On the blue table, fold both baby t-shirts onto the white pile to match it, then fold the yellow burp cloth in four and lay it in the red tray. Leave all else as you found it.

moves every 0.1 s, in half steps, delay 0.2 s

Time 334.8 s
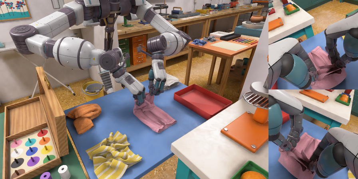C530 R502620431514596526568510428000t521553651i525570655m506566653e365544462 L519613442471596498459490591000t522447651i525430654m506434652e584582565

R503500495502500501500 L505502493
R508500489503500502500 L510502485502502501500
R514502483505498503500 L515504479505502503500
R515504479505498503500 L518506474505502503500
R516504477505498503500 L520510472505502503500
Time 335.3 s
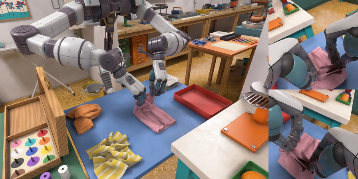C530 R503620429513595527568511428000t521553651i525570655m506566653e366544461 L521613440471596499460489591000t522447651i525430654m506434652e583581564

R516502477505498503500e531496488 L522510472505502503500
R517502475507498505500 L522512469505502506500
R518504474507498505500 L522514469505502506500
R518514474507498505500 L524520470507502505500e491488479
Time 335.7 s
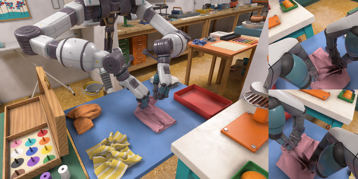C530 R507620425509595531569516430000t521553651i525570655m506566653e372544459 L525615434468595503462484591000t522448651i525430654m506434652e582580561

R520516472507498505500 L522522469507502505500t503473487
R518518474507498505500 L521526471507502505500
R518522478507498505500 L520530472507502505500
R517522480507498505500 L517528475505502503500
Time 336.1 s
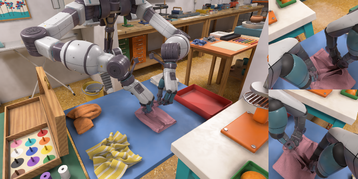C530 R511623419505593537570523432000t521553651i525570655m506566653e381545457 L529619428464593509465477591000t522448651i525430654m506434652e579577556

R513522482507498505500 L515528479505502503500
R512520484507498505500 L515526482505500503500
R509520487505498503500 L512524484505500503500
R510518490503498502500 L509520487505502503500
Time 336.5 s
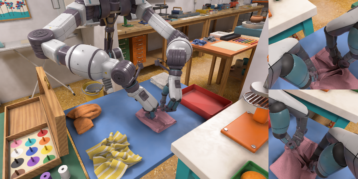C530 R514628415502591542570529434000t521553651i525570655m506566653e389548455 L533625423461591514467472590000t522448651i525430654m506434652e575577552

R506516492503498502500 L507516490
L505508493
L503504500
hold
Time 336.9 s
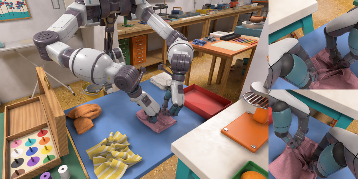C530 R515631413499589545570532437000t521553651i525570655m506566653e394550455 L535629420459590517469468589000t522448651i525430654m506434652e571577548

R500500500
hold
hold
R500500500497502498500t505527488i504476490m501492496e494492498 L501500498500498497500t503475488i504522491m501506497
R500500500493502495500t503515494i504483494m501496498 L500500500495498497500t501487495i504514495m500502499
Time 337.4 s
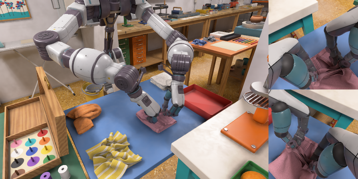C530 R515631413499590544570532436000t521553651i525570655m506566653e395550455 L535629420459590517468469589000t522448651i525430654m506434652e571577548

R500500500492502494500t500498500i502497498m500504500 L498500499492498494500t499502501i503503500m500496502
R502502501492502494500t497493502i497501500m500504501 L499500502492496494500t497508502i502498500m499493502
R502502501492504494500t498489502i498504499m500508501 L498498499492496494500t497512502i502495500m500490502
R498502499492504494500t499491502i499503500m500505501 L498500499492498494500t498509502i502497501m500496501
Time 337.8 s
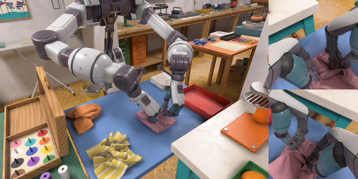C530 R515631413502591541570528434000t523552651i531569655m506566653e393550455 L535630420461591514466472590000t524449651i528430654m506434652e572578550

R499502502492502494500t500492501i499505500m500506501 L497502500492498494500t499506501i501496501m500496501
R499500502492502494500t500499500i500502500m500501500 L498500503492498494500t500502500i500498500
R498500503492502494500t500497500i500504500m500504500 L498500503492498494500t500504500i499495500m500495500e511502512
R496498502491504496500t500500499i501501500m500501500 L499500502492496494500t500499500i499499500m500500499
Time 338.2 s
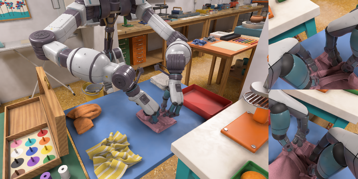C530 R516632413507593535570521431011t521542654i529573654m506574655e389550455 L535630420465593507463479591013t521460654i530426655m506426655e573579552

R498498503492504494500t500496500i500504500m500504500 L499500502492496494500t500502500i500497500m500497500
R498500503492502494500t500499500i500501500m500501500 L498500503492498494500i500499500m500499500
R498500503492502494500t500495500i500504500m500504500 L498498503492498494500t500505500i500495500m500495500
R499498502492504494500t500498500i500502500m500501500 L498498503492498494500t500501500i500499500m500499500
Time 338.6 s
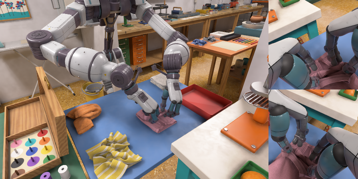C530 R515631413511595529569514429016t521540653i530576654m506576655e385550456 L534630420469595501460486591017t521461654i530423655m506423654e575580555

R498498503492504494500t500495500i500505500m500505500 L498500503492498494500t501503500i500497500m500497500
R498498503492502494500t500499500i500501500m500501500 L496498502492498494500t501501500i500499500m500499500
R497498505492502494500t500495500i500504500m500504500 L495498504491496496500t500505500i500496500m500496500
R497498505492502494500t500493500i500506500m500506500 L497498505492498497500t500507500i500493500m500493500
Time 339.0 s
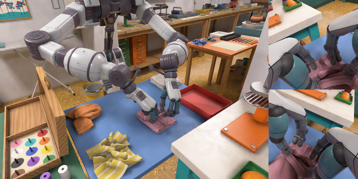C530 R515631414516596523568507427023t521536653i530580654m506580655e382550457 L534629420474596494459494591024t521464653i530420655m506420654e576582557

Rt500492500i500508500m500508500 L500500503495498497500t500508500i500493500m500493500
Li500495500m500495500
hold
hold
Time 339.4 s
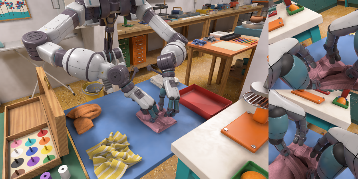C530 R515631414519597518567500426036t521530653i530586654m506586655e379551459 L534629421477597489457500590037t521471653i530413655m506413654e577584559

hold
hold
R496490502493504495500 L498490503493498495500
R492482504484506491500 L495482507487496491500
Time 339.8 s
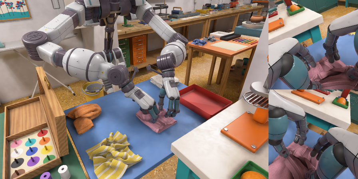C530 R515631414519596518567500426041t521527653i530589654m506589655e379551459 L534629421477597489457500590042t521473653i530411655m506411654e577584559

R488480511481506489500 L492482511484496488500
R487482515482506487500 L489486512482496487500e507514522
R486490517485504490500 L488494514485496490500e503514520
R485498518489502492500 L487498515490496493500e500516517
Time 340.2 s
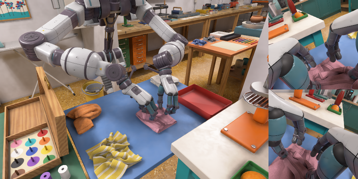C530 R514628415525597509564490424041t521527653i530589654m506589655e374552461 L533626422482596481455509589042t521473653i530411655m506411654e578586562

R484504523492502494500 L483504517493498495500e498518516
R484504523493502495500 L480504518493498495500e498516513
R487504518495502497500 L481502513495498497500
R491508513 L485506511497498498500
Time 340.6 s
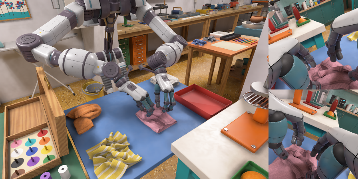C530 R510627419531595499561479424041t521527653i530589654m506589655e366555464 L530625425489595471453520586042t521473653i530411655m506411654e578589566

R495516507 L491518506
R499522502500500500500 L495522504
R500516500
hold
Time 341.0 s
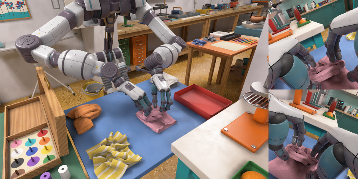C530 R509629421533594497561477424041t521527653i530589654m506589655e363557466 L527627427491595469453523585042t521473653i530411655m506411654e577592568

L500498500
hold
hold
hold
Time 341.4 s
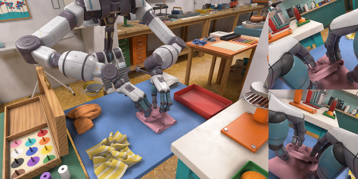C530 R509630421533594497560476424041t521527653i530589654m506589655e364558467 L527628427491595469453523585042t521473653i530411655m506411654e577593568

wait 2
R506500492e506494495 L505500493499500502500
R510500485501500498500e513496492 L512500486
R515500479e515498493 L517498483498502503500
R515502479501500498500e516502494 L517498480
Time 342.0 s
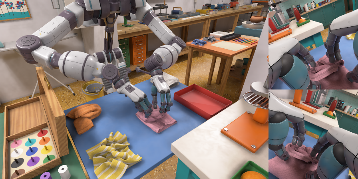C530 R509630420533594497561476424041t521527653i530589654m506589655e364558466 L528628426490595469453523585042t521473653i530411655m506411654e576593568

R515500476502500497500e517500493 L518498478498500503500
R515502476e517502493 L517500480
R517500473e520502492 L518500478497500500500
R518498474500500497500e521500491 L519498477497500500500
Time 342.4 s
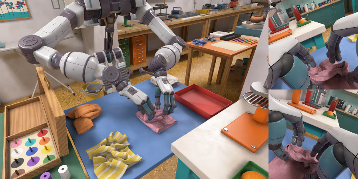C530 R512630416534594499560477424041t521527653i530589654m506589655e368557465 L531628422488594468453523585042t521473653i530411655m506411654e577591567

R517500473 L519502477
R517500473 L519502477
R520498472 L518498474
R517500473 L517498475
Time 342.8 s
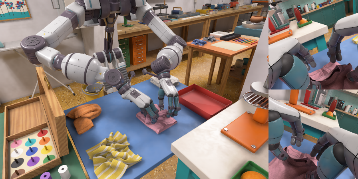C530 R516630410535594499560476424041t521527653i530589654m506589655e372557463 L535628417487594467453523585042t521473653i530411655m506411654e576590565

R516500474 L517500475e499486484
R517498475 L518500478
R516498477 L517498480
R513498478 L515498482
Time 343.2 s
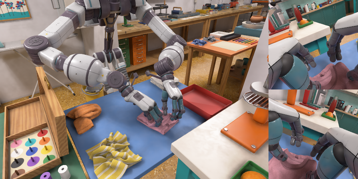C530 R520630405535593499560476424041t521527653i530589654m506589655e377557461 L539628412487594467453524585042t521473653i530411655m506411654e575588561

R512498479 L514496480
R513498482 L512498484
R508498489 L505500489
L502500497
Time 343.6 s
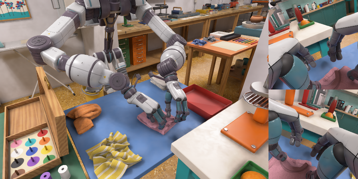C530 R523630400535594499560476424041t521527653i530589654m506589655e382557459 L542627407488594467453524585042t521473653i530411655m506411654e574586558

hold
hold
R500500500
hold
